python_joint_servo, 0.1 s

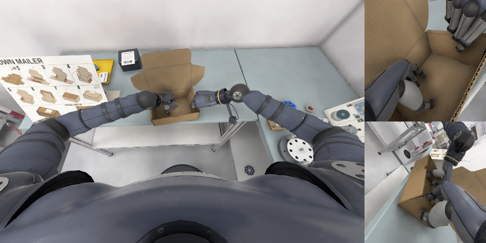R joints 34 50 -57 110 82 -40 -64, 459 -88 900, 37 23 -90, -10 97 21, 3, tips 14 35 123, 16 62 125, 7 44 65, -10 42 58, -21 41 53. L joints 47 36 -76 110 28 -60 57, 477 42 867, -5 -13 -99, -93 37 0, 34, tips 15 -14 124, 15 -82 125, 6 -43 74, -10 -40 66, -21 -39 60. Torso joints 760. Base. Head -2 64. Camera 110 -3 1450, 44 -2 -90, -4 -100 0
right.servo_j([0.594, 0.864, -0.999, 1.926, 1.439, -0.707, -1.116])
right.gripper.move(0.003)
right.move_thumb(0.014, 0.035, 0.123)
right.move_index(0.016, 0.062, 0.125)
right.move_middle(0.007, 0.044, 0.065)
right.move_ring(-0.010, 0.042, 0.058)
right.move_little(-0.021, 0.041, 0.053)
left.servo_j([0.812, 0.635, -1.323, 1.924, 0.495, -1.050, 1.003])
left.gripper.move(0.034)
left.move_thumb(0.015, -0.014, 0.124)
left.move_index(0.015, -0.082, 0.125)
left.move_middle(0.006, -0.043, 0.074)
left.move_ring(-0.010, -0.040, 0.066)
left.move_little(-0.021, -0.039, 0.060)
torso.move(0.760)
base.move(0.000, 0.000, 0.000)
head.move(-0.042, 1.118)

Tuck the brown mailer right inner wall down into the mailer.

right.servo_j([0.532, 0.874, -0.941, 1.879, 1.657, -0.656, -1.313])
right.gripper.move(0.000)
right.move_thumb(0.018, 0.061, 0.111)
right.move_index(0.021, 0.030, 0.108)
right.move_middle(0.007, 0.045, 0.065)
right.move_ring(-0.010, 0.043, 0.058)
right.move_little(-0.021, 0.041, 0.052)
left.servo_j([0.781, 0.640, -1.335, 1.910, 0.456, -1.020, 1.014])
left.gripper.move(0.049)
left.move_thumb(0.014, 0.001, 0.124)
left.move_index(0.015, -0.083, 0.126)
left.move_middle(0.006, -0.043, 0.075)
torso.move(0.759)
